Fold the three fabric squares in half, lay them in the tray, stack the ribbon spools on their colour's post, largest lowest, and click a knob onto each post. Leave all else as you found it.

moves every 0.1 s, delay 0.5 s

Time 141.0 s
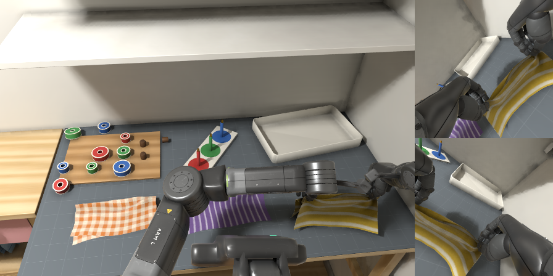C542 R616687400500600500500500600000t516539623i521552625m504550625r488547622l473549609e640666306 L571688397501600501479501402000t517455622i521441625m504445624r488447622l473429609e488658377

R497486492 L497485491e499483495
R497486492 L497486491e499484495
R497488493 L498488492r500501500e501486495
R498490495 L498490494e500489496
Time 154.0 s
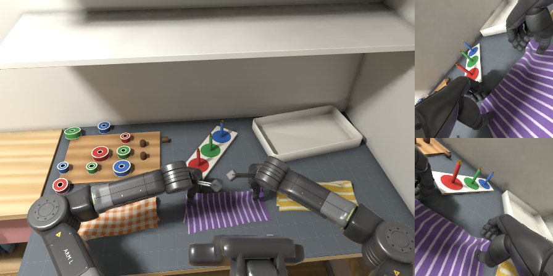C542 R537710420500600500499500600035t515521624i521572625m504572625r487573622l472575610e600668345 L491710416500600500476500403036t515479624i521428625m504428626r487427622l472425609e410672367

L500502499
Li500505500m500506499r500505500l500505500
L500501499t500496500i500505500m500505500r500505500l500505500
Li500505500r500505500l500505500
Lt500495500i500505500m500504500r500505500l500505500
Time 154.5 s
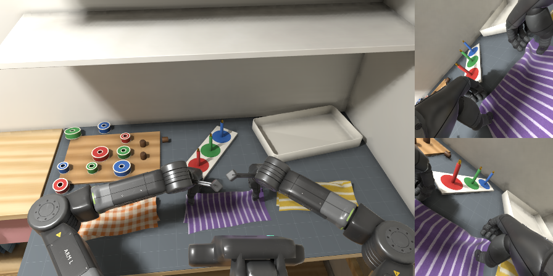C542 R537710420500600500499500600035t515521624i521572625m504572625r487573622l472575610e600668345 L491710416500600500476500403035t515479624i521429625m504429626r487429622l472427609e410672367

Lt500495500i500505500m500504500r500505500l500505500
Lt500494500i500505500m500504500r500505500l500505500
Lt500499500i500505500m500504500r500506500l501505500
Li500505500m500505500r500506500l501505500
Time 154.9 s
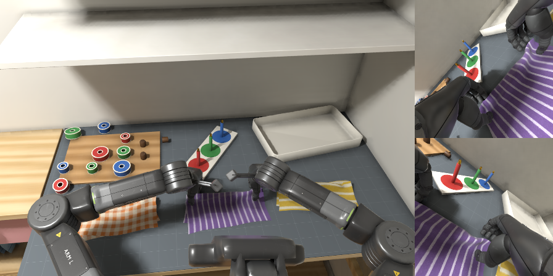C542 R537710420500600500499500600035t515521624i521572625m504572625r487573622l472575610e600668345 L491710416500600500476500403027t515478624i521436625m504437625r487436622l472435609e410672367

L500501500i500505500m500505500r500506500l500505500
Li500506500m500505500r500506500l500504500
L500501499i500506500m500505500r500506500l500505500
Li500506499m500505500r500505500l500505500
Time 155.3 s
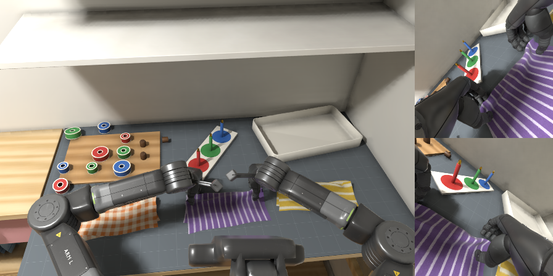C542 R537710420500600500498500600035t515521624i521572625m504572625r487573622l472575610e600668345 L491710416500600500476500403020t515477625i521442625m504442625r487442622l472441609e410672367

Li500506499m500505500l500504500
Lt500491499i500503499m500501499
Lt501485498i500505499m500502499
Lt501479496i499506498m500503499
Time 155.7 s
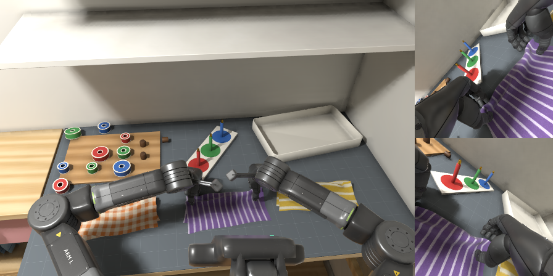C542 R537710420500600500499500600035t515521624i521572625m504572625r487573622l472575610e600668345 L491710416500600500476500403015t515478625i521448626m504448625r487450622l472447609e410672367

Lt501482495i499507497m500504498
Lt501485496
L501502499m501504498
hold
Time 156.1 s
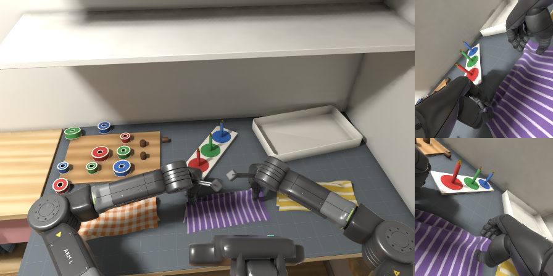C542 R537710420500600500499500600035t515521624i521572625m504572625r487573622l472575610e600668345 L491710416500600500476500403006t515473624i521453624m504451625r487453622l472451609e410672367

Lt501486496
Li499507497
L501501499
hold
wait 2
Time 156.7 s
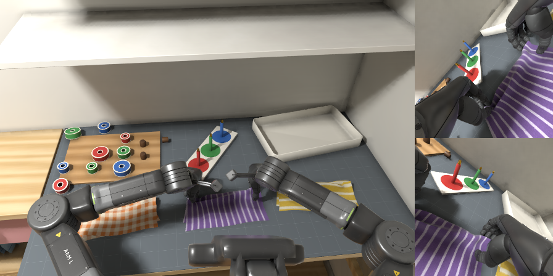C542 R537710420500600500499500600035t515521624i521572625m504572625r487573622l472575610e600668345 L491710416500600500476500403000t515468624i520454624m504452625r487453622l472451609e410672367

hold
hold
L500502499
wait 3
Rt500505500i500496500m500495500r500494500l500496500
hold
Rt500505500i500496500m500495500r500494500l500496500
Rt500504500i500496500m500495500r500494500l500495500
Rt500504500i500496500m500495500r500494500l500495500
Rt500504500i500496500m500495500r500494500l500495500
Rt500504500i500495500m500495500r500494500l500494500
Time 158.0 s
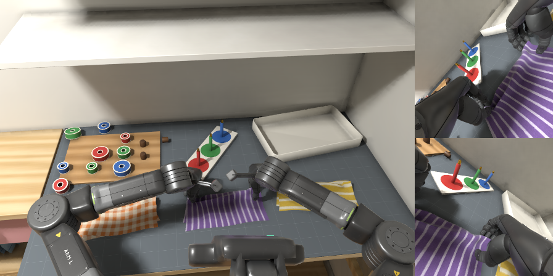C542 R537710420500600500499500600029t515525624i521569625m504568625r487568622l472572610e600668345 L491710416500600500476500403000t515468624i520454624m504452625r487453622l472451609e410672367

Rt500504500i500495500m500495500r500494500l500494500
Rt500504500i500495500m500495500r500494500l500494500
Rt500505500i500495500m500495500r500494500l500494500
Rt499505500i500495500m500495500r500494499l501494500
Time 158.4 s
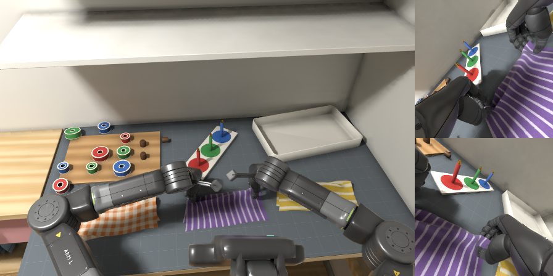C542 R537710420500600500499500600018t515530624i521564625m504562625r487561622l472566610e600668345 L491710416500600500476500403000t515468624i520454624m504452625r487453622l472451609e410672367

Rt499505500i500495500m500495500r500494499l501494500
Rt500505500i500495500m500495500l500494500
Rt500505500i500494500m500494500l500495499
Rt500507499i500494499m500494499
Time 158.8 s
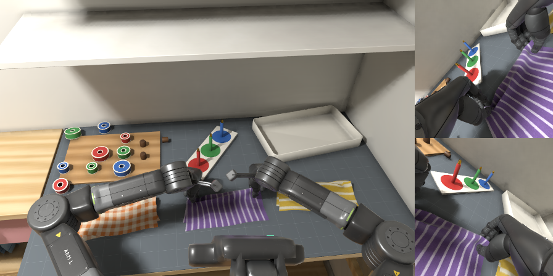C542 R537710420500600500499500600007t516535624i521558625m504556625r487553622l472558610e600668345 L491710416500600500476500403000t515468624i520454624m504452625r487453622l472451609e410672367

Rt500505499i500495499m500497499
Rt501512497i499494498m501496498
Rt502518494i499491497m501494497
Rt502521493i499490496m501493496
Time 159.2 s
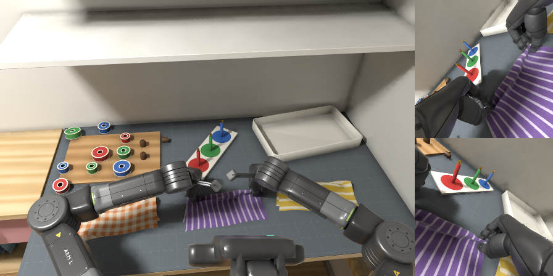C542 R537710420500600500499500600000t515537626i521553626m504551627r487547621l472551609e600668345 L491710416500600500476500403000t515468624i520454624m504452625r487453622l472451609e410672367

hold
hold
Ri498489496m501492496
hold
hold
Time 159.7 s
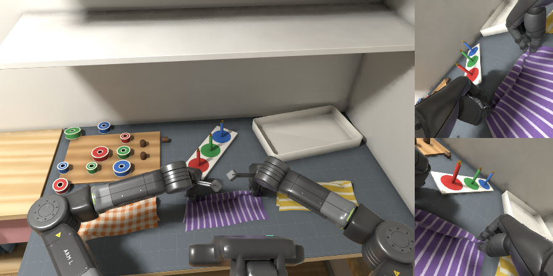C542 R537710420499600500499500600000t515538626i522552626m504551627r487547621l472549609e600668345 L491710416500600500476500403000t515468624i520454624m504452625r487453622l472451609e410672367

hold
hold
hold
hold
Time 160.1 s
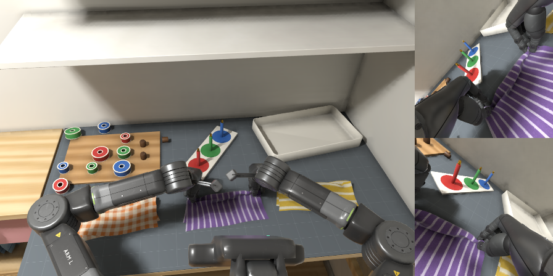C542 R537710420499600500499500600000t515538626i522553626m504551627r487547621l472549609e600668345 L491710416500600500476500403000t515468624i520454624m504452625r487453622l472451609e410672367

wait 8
R501496499 L501498499
R501492498 L501494498
R501487497 L501488497
R500482494 L502482495t501486496m500504499
R500480492 L502479493
R501480492 L502480491t501485496
R502482492 L502481491
R502482491 L502482491m501504498
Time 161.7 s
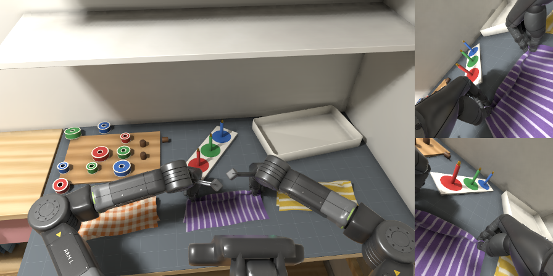C542 R538708420500600500499500600000t514538626i522553626m504551627r487547621l472549609e600667345 L491709416500600500477500403000t515468624i520454624m504453624r487453622l472451609e410672367

R501482491 L502481491t501485495
R501481492 L501481491
R501481493 L502481492m500504498
R502481494 L502480493
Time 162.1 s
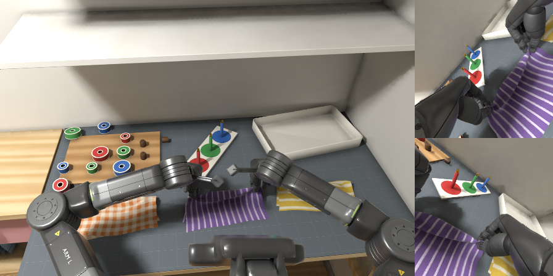C542 R538701418500600500499500600000t514538626i522553626m504551627r487547621l472549609e601663344 L491702413500600500476500403000t515467624i520454624m504454625r487453622l472451609e410669367

R503481494501500500500 L503480494
R504481495502501500500 L504481494501500500500
R505481495502501500500 L505481495502500499500
R506482495503501500500 L506481495503500499500e503491501
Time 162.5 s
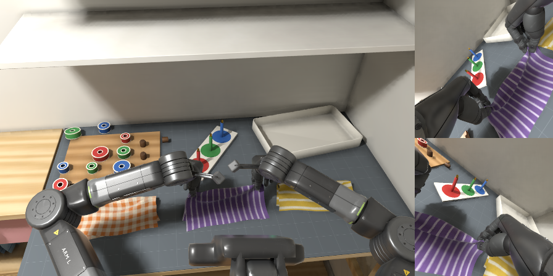C542 R538694415499600500499500600000t514538626i522553626m504551627r487547621l472549609e602659343 L491695410500600500477500403000t515467624i520454624m505453625r487453622l472451609e411667368

R507481495503501500500 L507481496503501499500e504490501
R508481495504502500500 L508481496504501499500
R509481496504502500500 L509481496504501499500
R509483496505502499500 L509482496505501499500
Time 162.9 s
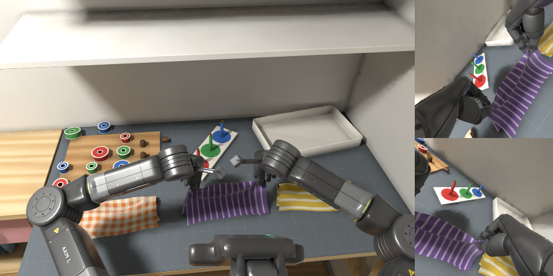C542 R539687413500600502499498600000t514538626i522553626m504551627r487547621l472549609e603656342 L493688409500600502476502403000t515467624i520454624m504453625r487453622l472451609e412664368

R509483497505502499500 L509482496505501499500
R509483497505502500500 L509482497505501499500
R508486497504502500500 L507485497504501499500
R506490498503501500500 L506489498
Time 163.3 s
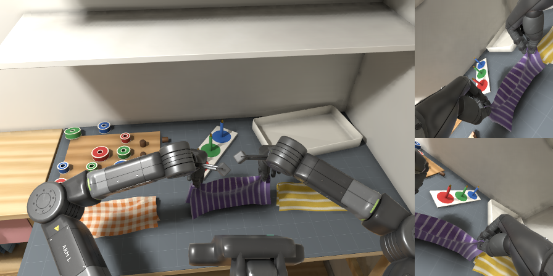C542 R542681412500600507501493600000t514538626i522553626m504551627r487547621l472549609e605653340 L495681408502600506476507403000t515467624i520454624m504453625r487453622l472451609e414660369

R503495498
hold
hold
hold
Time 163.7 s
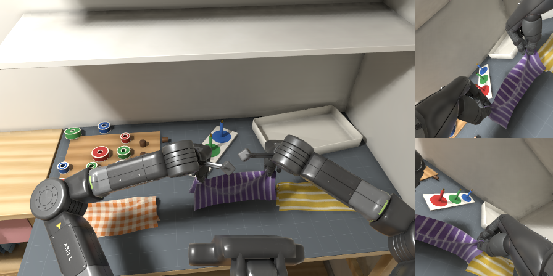C542 R545675412501599513504487599000t514538626i522553626m504551627r487547621l472549609e607651337 L498675407504599512474513404000t515467624i520454624m504453625r487453622l472451609e416658369

hold
hold
R505497500501501500500 L506496500502500500500
R511494501502501500500 L511493500503501500500
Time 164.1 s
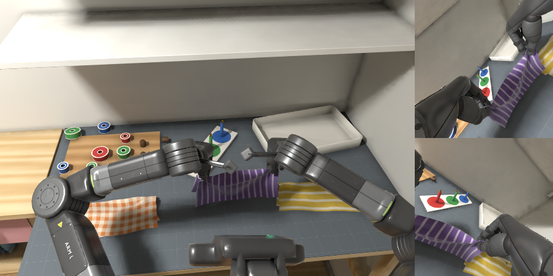C542 R546674412501599514504486599000t514539626i522553626m504551627r487547621l472549609e608650337 L499674407504599513474513404000t515467624i520454624m504453625r487453622l472451609e417657370

R520490502504502500500 L519490501504501499500
R525488503505502500500 L524488502505502499500
R528488503506503500500 L528487503506502499500
R528489504505502500500 L528488503506502499500e523490508
